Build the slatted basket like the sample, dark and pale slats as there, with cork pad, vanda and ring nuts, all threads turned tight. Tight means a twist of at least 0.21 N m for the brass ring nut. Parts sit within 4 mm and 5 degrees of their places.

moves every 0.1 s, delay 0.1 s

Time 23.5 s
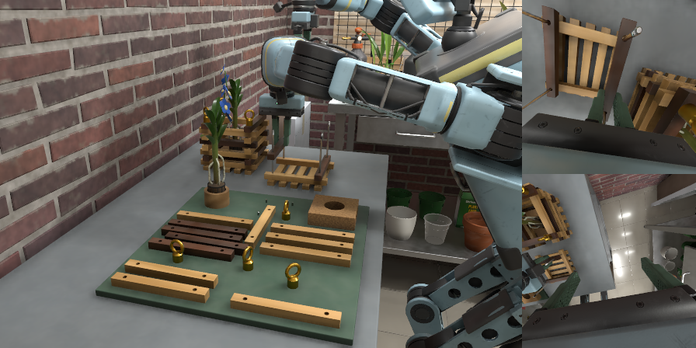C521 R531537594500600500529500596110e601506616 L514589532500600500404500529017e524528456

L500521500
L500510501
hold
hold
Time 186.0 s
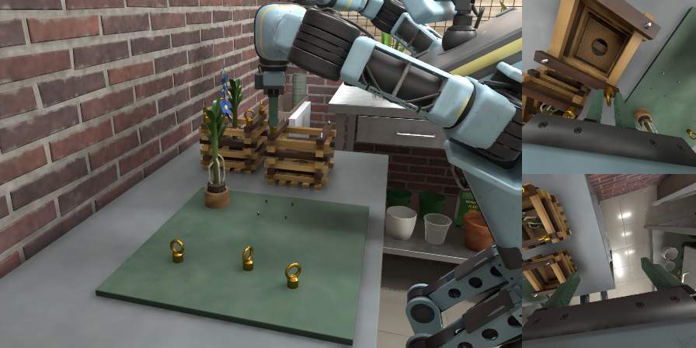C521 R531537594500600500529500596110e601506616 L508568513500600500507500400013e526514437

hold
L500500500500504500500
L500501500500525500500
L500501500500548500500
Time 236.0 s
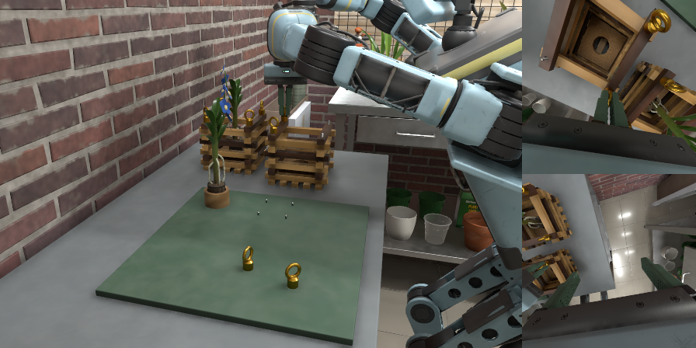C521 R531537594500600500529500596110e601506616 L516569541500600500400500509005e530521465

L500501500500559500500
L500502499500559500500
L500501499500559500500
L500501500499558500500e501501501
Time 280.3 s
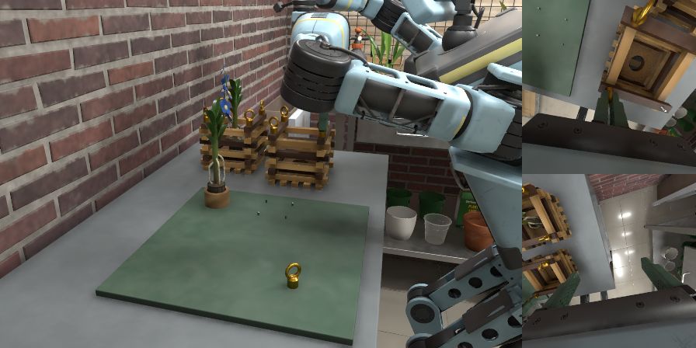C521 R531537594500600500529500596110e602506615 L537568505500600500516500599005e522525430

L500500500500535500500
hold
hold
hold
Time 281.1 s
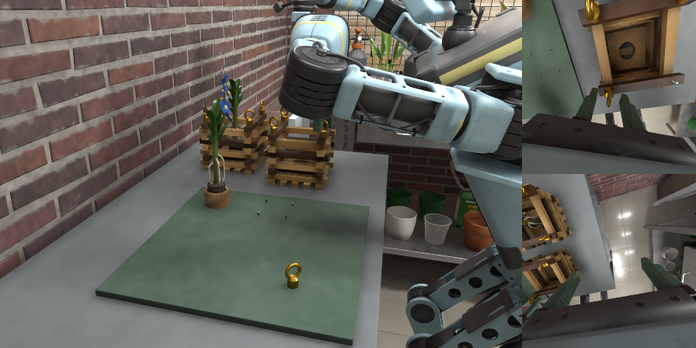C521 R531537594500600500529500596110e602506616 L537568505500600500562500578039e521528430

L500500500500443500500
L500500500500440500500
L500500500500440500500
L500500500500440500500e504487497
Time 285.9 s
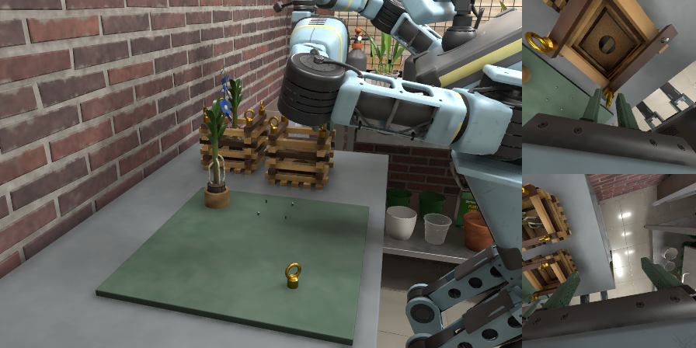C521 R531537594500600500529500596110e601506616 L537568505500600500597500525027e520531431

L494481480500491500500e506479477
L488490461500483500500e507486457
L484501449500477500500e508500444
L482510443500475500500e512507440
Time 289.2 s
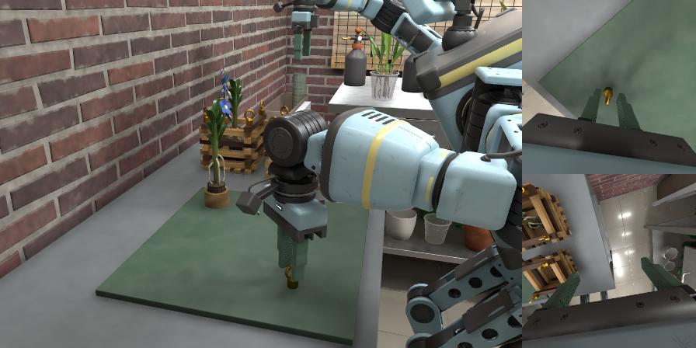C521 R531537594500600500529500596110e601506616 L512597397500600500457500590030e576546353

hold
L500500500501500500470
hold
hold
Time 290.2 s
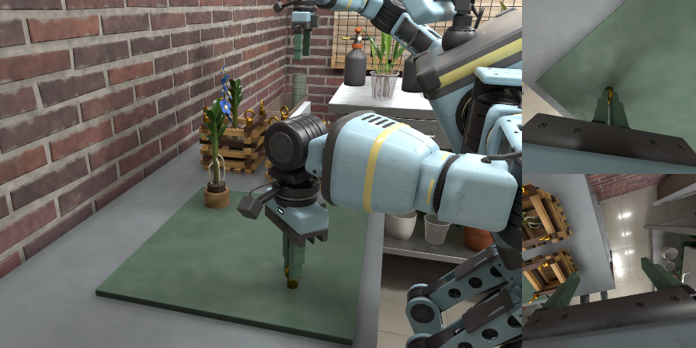C521 R531537594500600500529500596110e601506616 L513598397500600501458500591005e576546353

L502477504499497500500
L509473520499484500500
L516475537500470500500
L520479545500464500500
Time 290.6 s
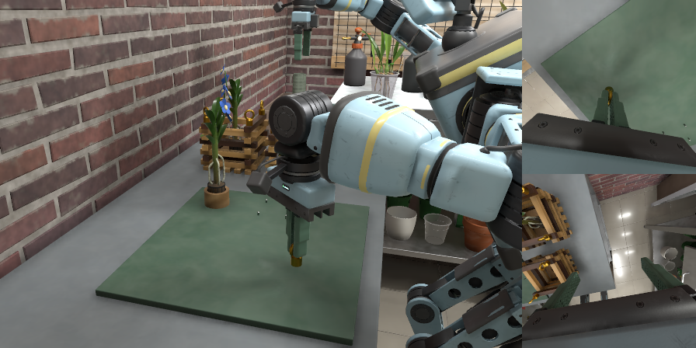C521 R531537594500600500529500596110e601506616 L515589403500600500443500582005e574545353

L520485545500463500500
L520488544501464500500e476493511
Re501498500 L520488544501464500500e473490514
L519487544501464500500e471488519
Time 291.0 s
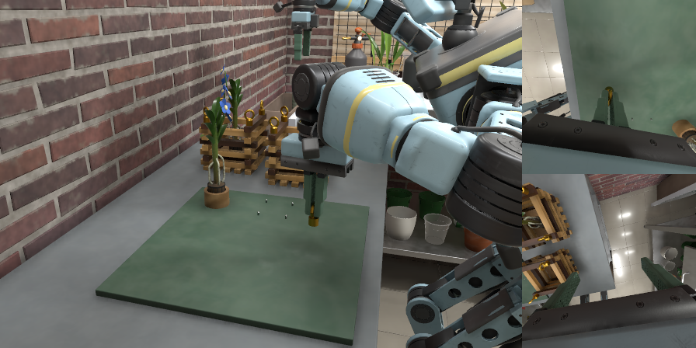C521 R531537594500600500529500596110e601506616 L524582423500600500409500541005e565543357

L519487544500464499500e468487521
L520487545500463499500
L520488545500463500500
L520488545501463500500e469477533
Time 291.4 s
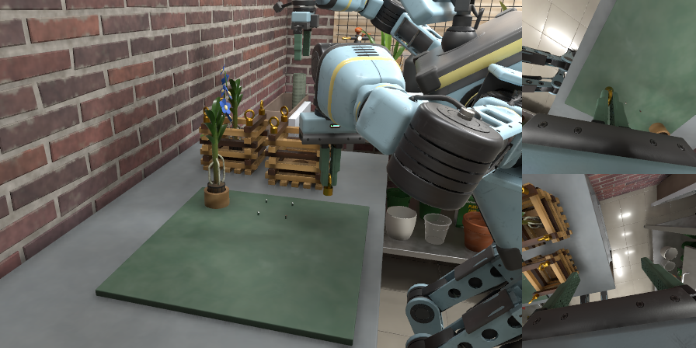C521 R531537594500600500529500596110e601506615 L533576442500600499401500488005e551537367

L520487546501463500500
L520487545501463500500
L520487547501461500500
L520486548500460500500e479469550
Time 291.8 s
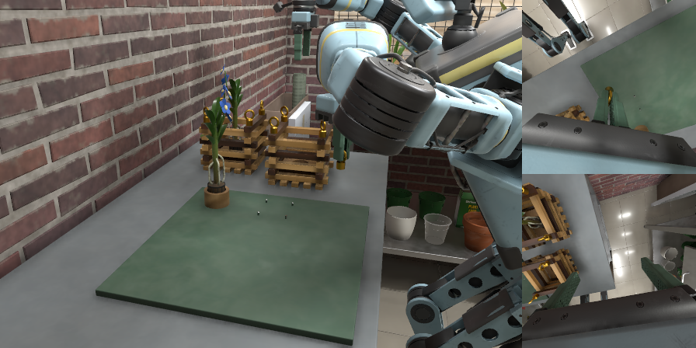C521 R531537594500600500529500596110e602506616 L542571462500600500422500437005e537527383

L520487551500459500500e485464554
L518487554501457500500
L516488557501454500500
L512490560501452500500
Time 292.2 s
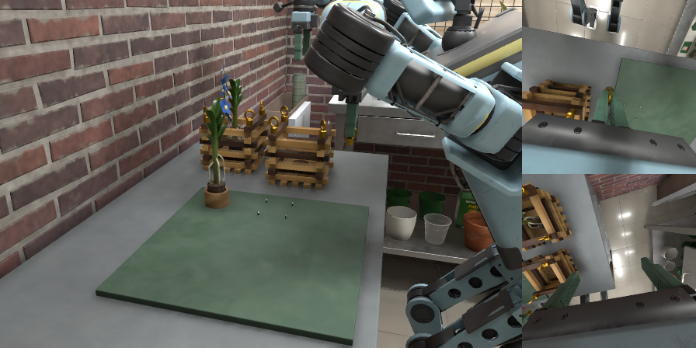C521 R531537594500600500529500596110e601506615 L550565485500600500475500403005e530512407

L508492562500451500500
L503494563500451500500
L498496564501451500500
L494499563501452501500
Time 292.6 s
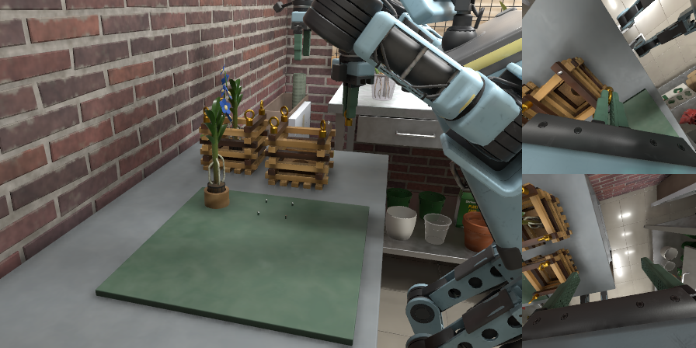C521 R531537594500600500529500596110e601506615 L553562512500600499546499411005e532501435

L490501559501455501500
L489501552501461501500
L490501539501471500500
L492501523501482500500
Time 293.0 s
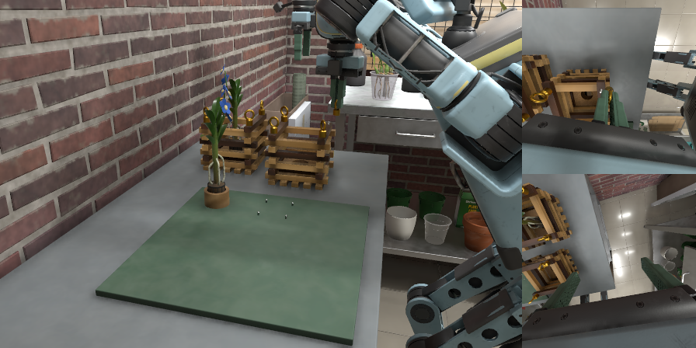C521 R531537594500600500529500596110e601506615 L550562537500600499589500455005e540498459

L495501509501491500500
L498500502
hold
hold
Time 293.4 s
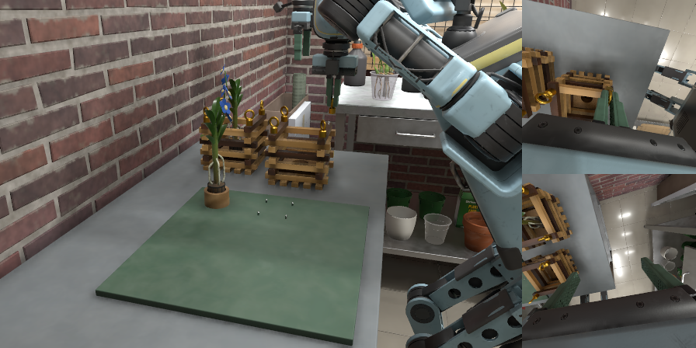C521 R531537594500600500529500596110e601506615 L548562541500600500594500466005e542499464

hold
L497502492
L494504485
L493504482
L493504484
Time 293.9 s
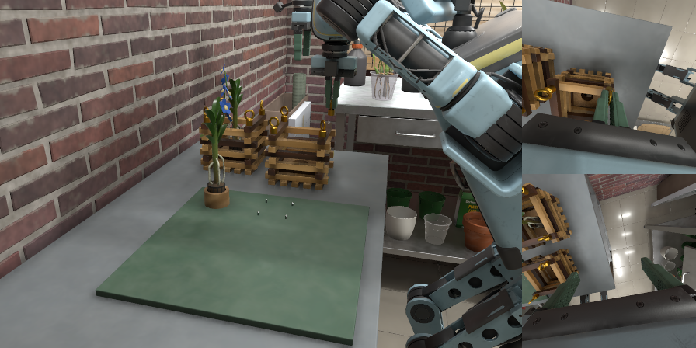C521 R531537594500600500529500596110e602506616 L547563538500600500594500466005e540499461

L496505491
L499506497499500500500
L500504501
L501502502
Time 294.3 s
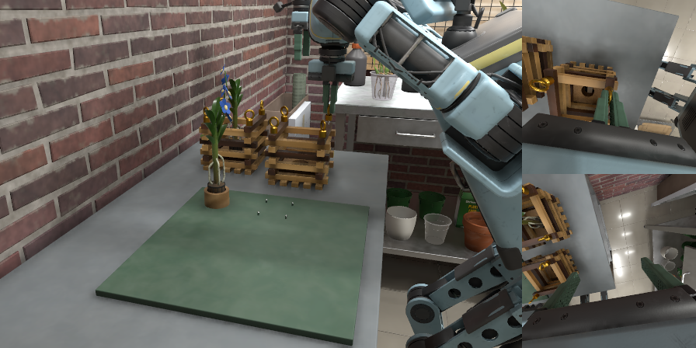C521 R531537594500600500529500596110e602506616 L545566533500600500594500466005e538499457

L500501501
L498500501
L498500500
L498500499
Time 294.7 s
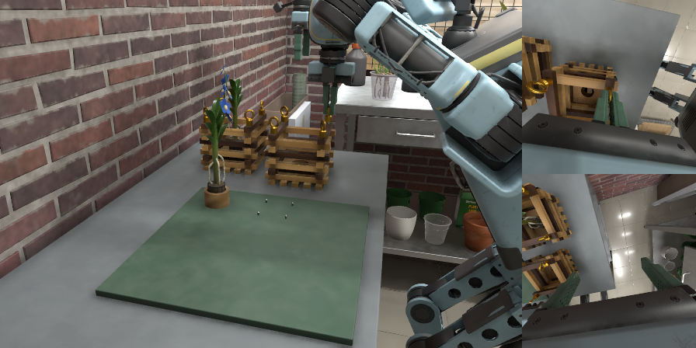C521 R531537594500600500529500596110e601506615 L545566534500600499594500466005e538499458

L499501498
L500501497
L501501498
L502500499
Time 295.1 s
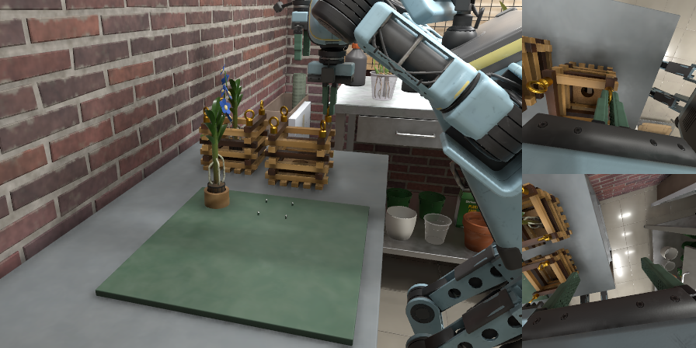C521 R531537594500600500529500596110e602506615 L545566533500600500594500466005e538499457

L502501500
L502501502
L501500502
L500500502
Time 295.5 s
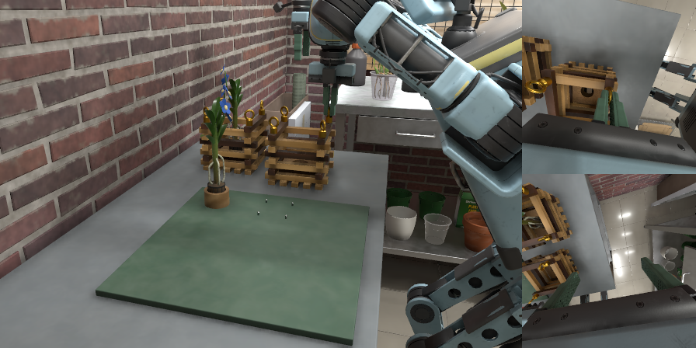C521 R531537594500600500529500596110e601506615 L545567533500600499594500466005e538499458

L499500502
L498501501
L499502500
L500502499
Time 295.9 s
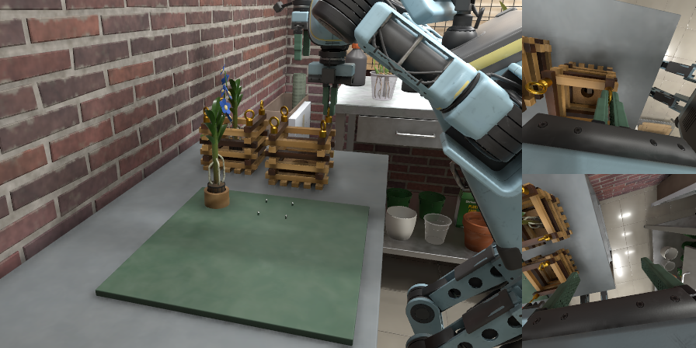C521 R531537594500600500529500596110e601506615 L545567534500600499594500466006e538500458

L500503499
L500503499
L500504499
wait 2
L500503499500525500500
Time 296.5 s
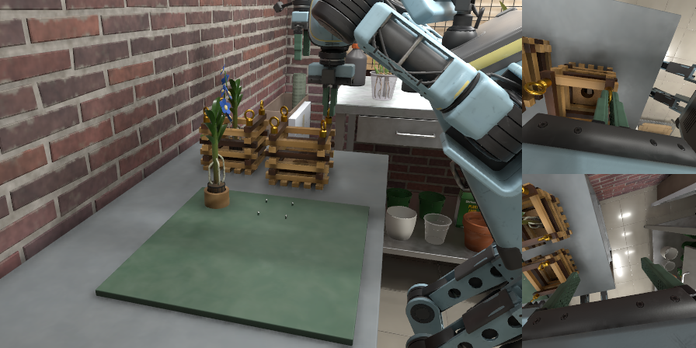C521 R531537594500600500529500596110e602506616 L545567534500600500594500466005e538500458

L500502499500550500500
L499502499500559500500
L499502499500560500500
L500502499499560500500
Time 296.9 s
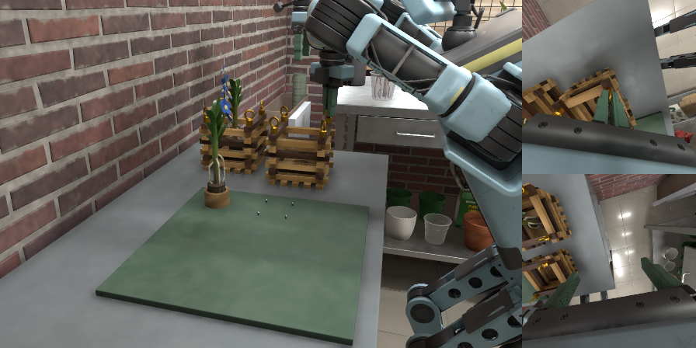C521 R531537594500600500529500596110e602506616 L545567534500600500550500414005e534505457

L500502500499560500500
L500502500499560500500
L500502500499560500500
L500502500499560500500e495512501
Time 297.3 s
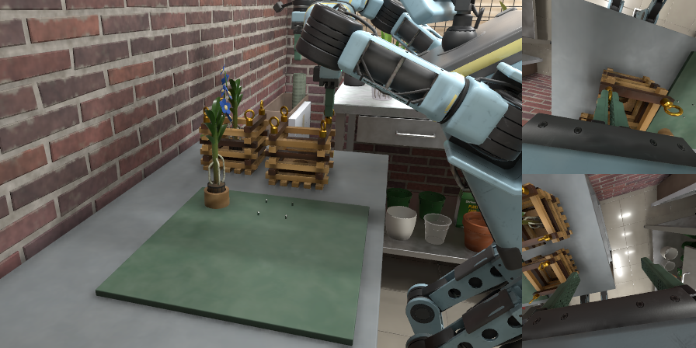C521 R531537594500600500529500596110e601506615 L545567534500600500475500403005e531512458

L500502500499560499500
L500502500499560499500
L500502500499560500500
L500501500499560500500
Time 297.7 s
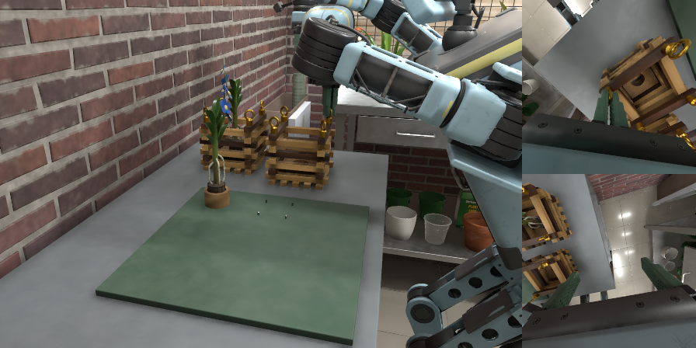C521 R531537594500600500529500596110e602506615 L545567534500600500405500470005e528518459

L500501500499557499534
L500501500499536500500
L500501500500512500500
hold
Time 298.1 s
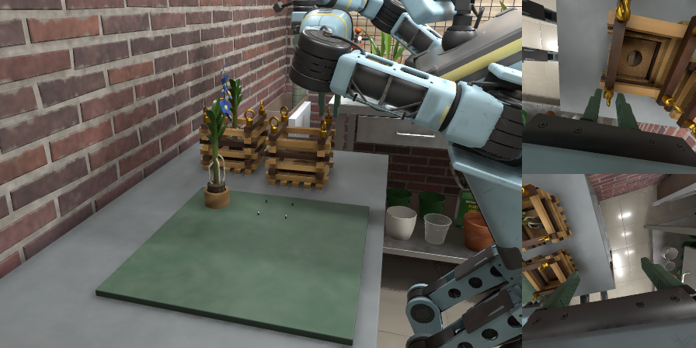C521 R531537594500600500529500596110e602506616 L545568534500600500406500534034e527523460

L500500499500496500500
L500499500500475500500e502492498
L500499500500452500500
L500499500500443500500
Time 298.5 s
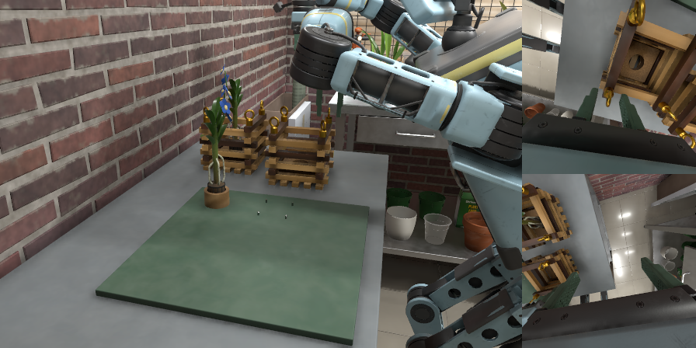C521 R531537594500600500529500596110e602506616 L545567534500600500400500509039e527521459

L500500500500441500500
L500500500500441500500
L500499500500441500500e506484498
L500499499500440500500
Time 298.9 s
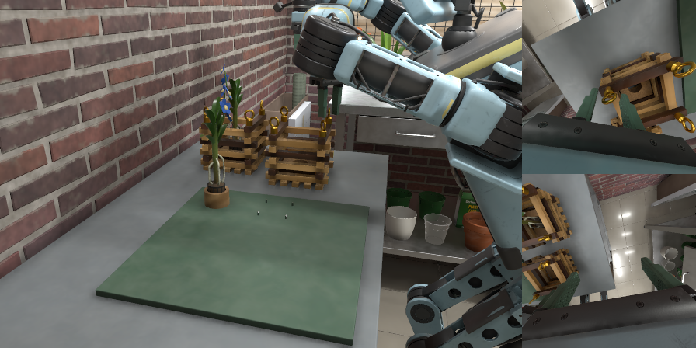C521 R531537594500600500529500596110e602506615 L545567534500600500423500437039e529517458

L500499500500440501500
L500500500500440500500
L500500500500441500500
L500500500500441500500
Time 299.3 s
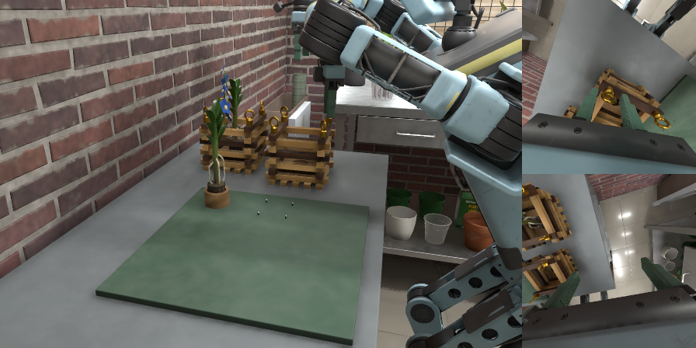C521 R531537594500600500529500596110e601506615 L545567534500600500502500400039e532510458

L501499500500441500487
L501499500500441501500e512480500
L500500500500445501470
L500500500500466500500
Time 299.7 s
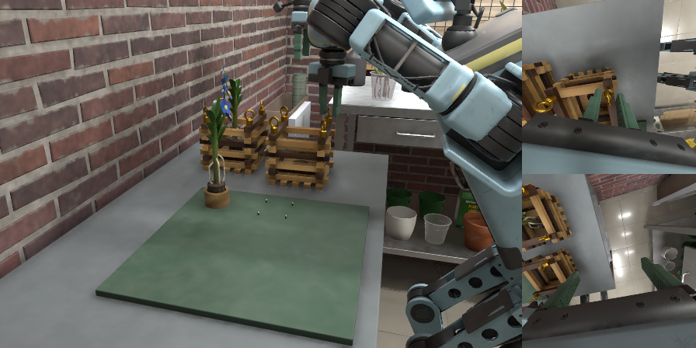C521 R531537594500600500529500596110e601506615 L545567534499600500585500447020e536503458

L500500500500488500500
hold
L500500500500504500500
L500501500500525500500
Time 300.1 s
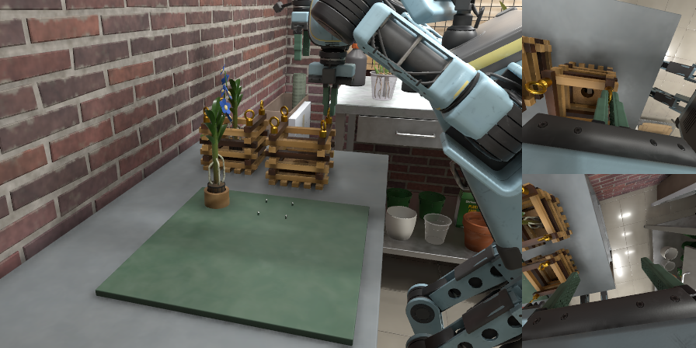C521 R531537594500600500529500596110e602506616 L545567534500600499594500465005e538500458

L500501500500547500500
L500501500500558499500
L500501500500560499500
L500501500500560500500
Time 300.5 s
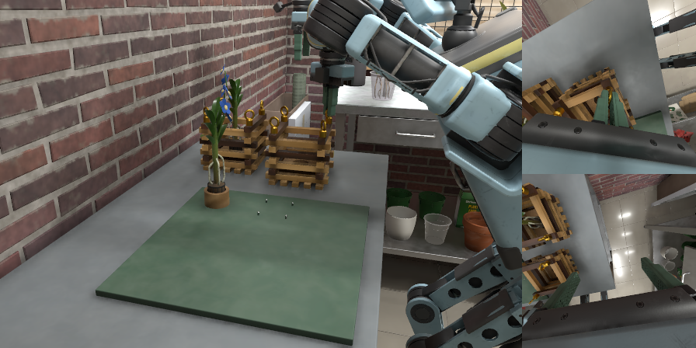C521 R531537594500600500529500596110e602506616 L545567534500600500550500414005e534505458

L500501500500560500500
L500501500500560499500
L500502500500560499500e494513500
L500502499499559500500
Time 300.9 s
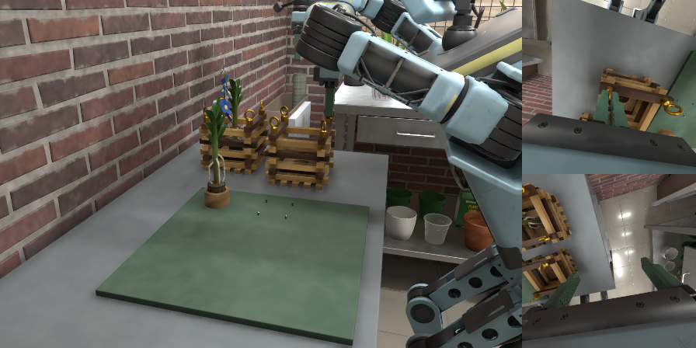C521 R531537594500600500529500596110e602506616 L545567534500600500463500407005e530512458

L500502499499559500500
L500502499499559499500
L499502500499560499500
L499501500499559500500
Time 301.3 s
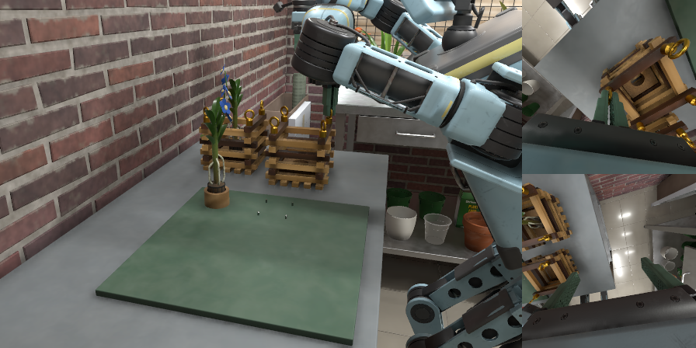C521 R531537594500600500529500596110e602506616 L545567534500600500404500471005e528518458

L499501499499555500500
L499501499499534500500
L500500499499513500500
hold
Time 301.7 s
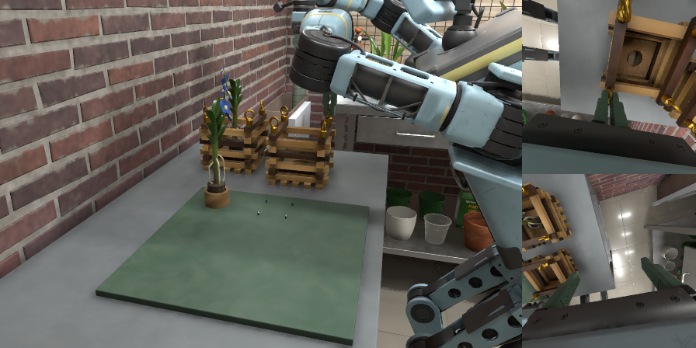C521 R531537594500600500529500596110e602506616 L545567534500600500406500534005e527523459

hold
L499500500499499500534
hold
hold
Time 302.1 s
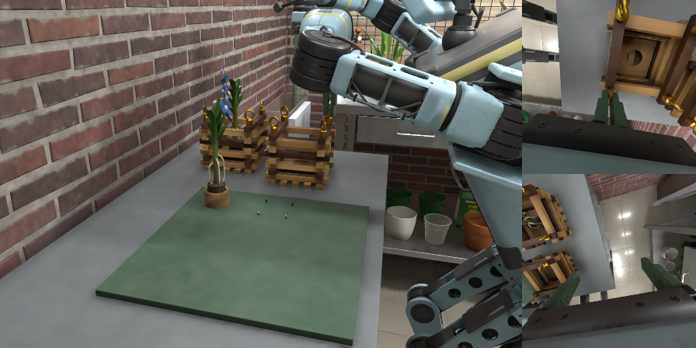C521 R531537594500600500529500596110e602506616 L545567534500600500406500534012e527523459

hold
hold
hold
L501500500500496500500
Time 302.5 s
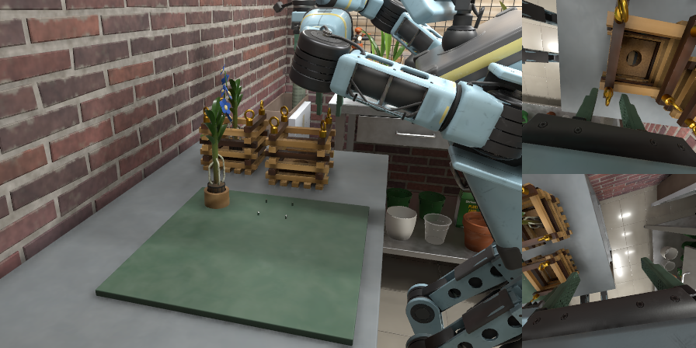C521 R531537594500600500529500596110e602506616 L545567534500600499406500534039e527523460

L500500500501476500500e502492499
L500500500501453501500
L500500500500443500500
L500500500500441500500
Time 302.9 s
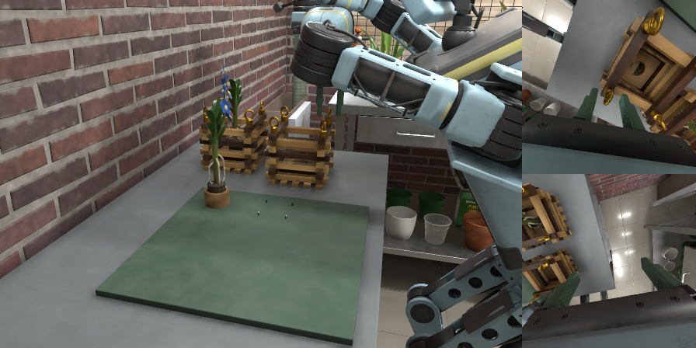C521 R531537594500600500529500596110e602506616 L545567534499600500401499487039e528520459

L500500500500440500500
L500500500500441500500
L500500500500441500500e506484498
L500499500500440501500
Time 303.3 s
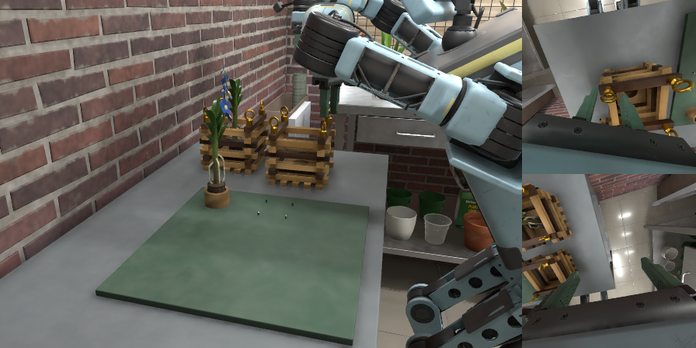C521 R531537594500600500529500596110e601506615 L545567534500600500439500421039e529515458

L500500500500441501500
L500501500501442500500
L500500500501441500500
L500499500500440500488
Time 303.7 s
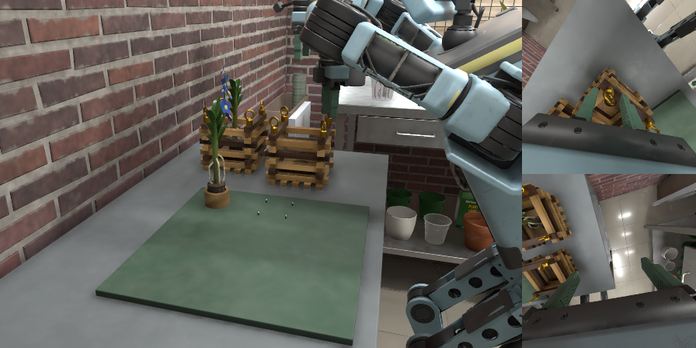C521 R531537594500600500529500596110e602506616 L545567534500600500534500406039e532508457

L501499500500440500500
L501500500500445500461e512482501
L500500500500466500500
L500500500500488500500
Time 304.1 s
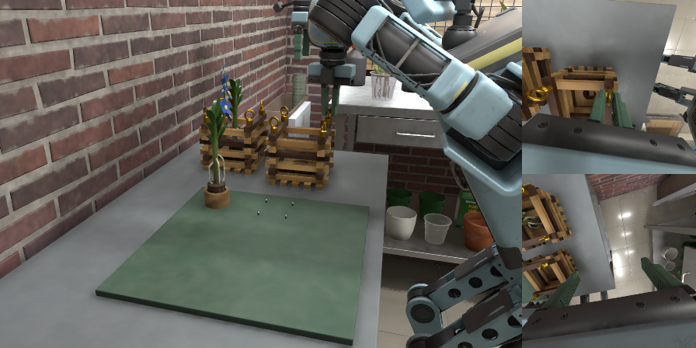C521 R531537594500600500529500596110e602506616 L545567533500600500590500456013e537501458

hold
L500500500500504500500
L500501500500525500500
L500501500500547500500
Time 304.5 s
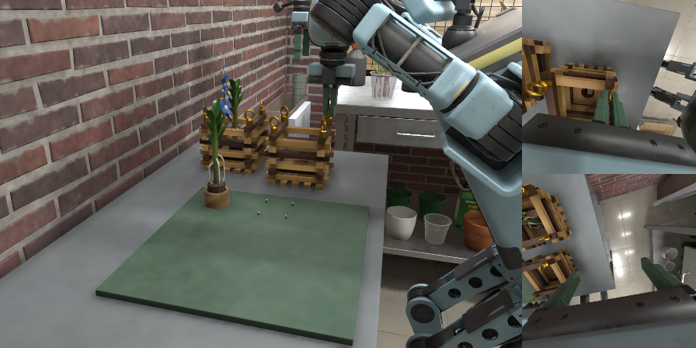C521 R531537594500600500529500596110e602506616 L545567533500600500591500459005e537500458

L500501500500557500500
L500501500500560500500
L500501500499561500500
L500501500499560500500
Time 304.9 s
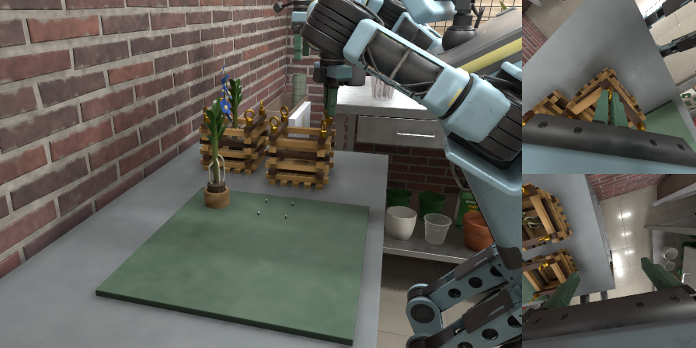C521 R531537594500600500529500596110e602506616 L545567534500600500529500404005e533507457

L500501500500559500500
L500501500500559499500
L500502500499560499500e495513501
L499502500499559500500
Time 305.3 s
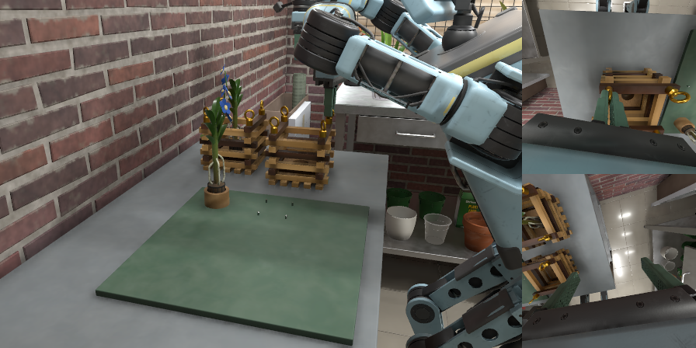C521 R531537594500600500529500596110e602506616 L545567534500600500443500418005e530514458

L499502500499559500500
L499502500499560499500
L499501500499560499500
L499501500499555500534
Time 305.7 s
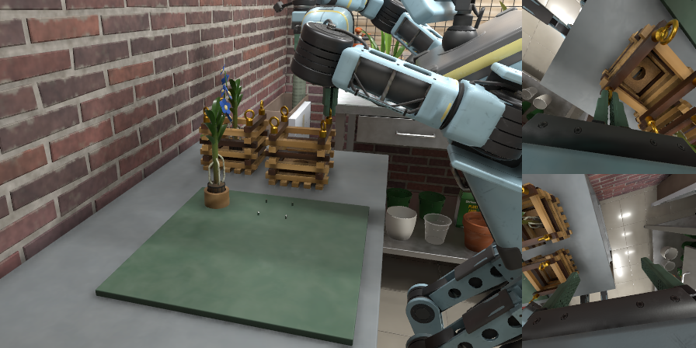C521 R531537594500600500529500596110e602506615 L545567534500600500400500493005e528520459

L499501499500534500500
L501500500500512500500
hold
L500500500499496500500
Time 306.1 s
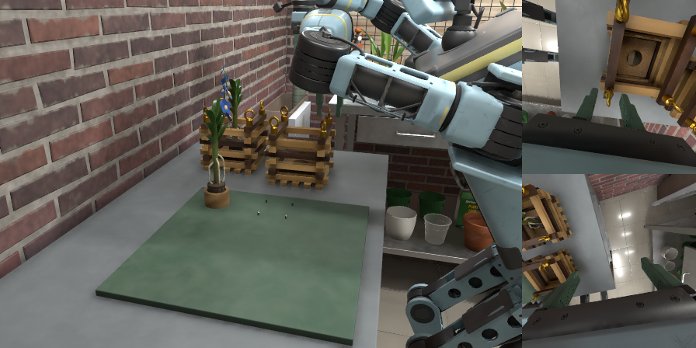C521 R531537594500600500529500596110e602506616 L545567534500600500406500534039e527523459

L499500500500475500500e502492499
L500500500500453500500
L501499500500443500500
L500500500500441500500
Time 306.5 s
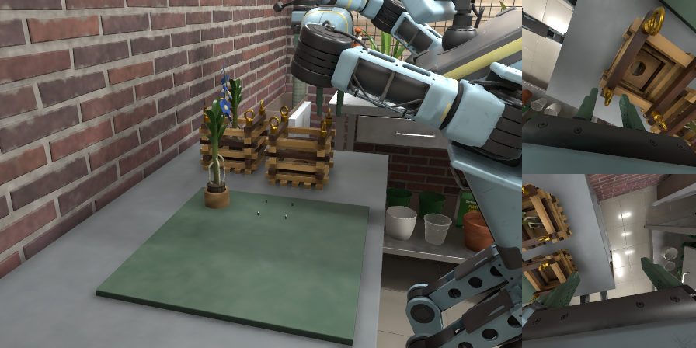C521 R531537594500600500529500596110e602506615 L545567533500600500401500487039e528520459

L500500500501441500500
L500500500500440501500e505486497
L500500500500441500500
L500500500500441500500
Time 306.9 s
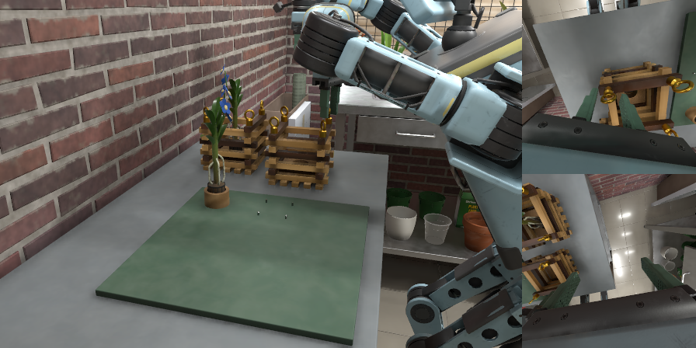C521 R531537594501600500529500596110e602506616 L545567534500600500448500414039e529515458

L500500500500441500500e507484498
L500499500500440500500
L500499500500440501500
L500500500500441501488
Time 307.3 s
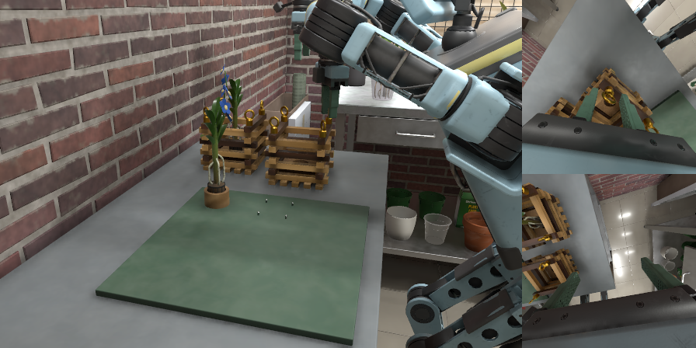C521 R531537594500600500529500596110e601506615 L545567533500600500535500406039e532509457

L500500500500441500500
L500500500501445500461
L500500500500466500500
L501500500500487500500
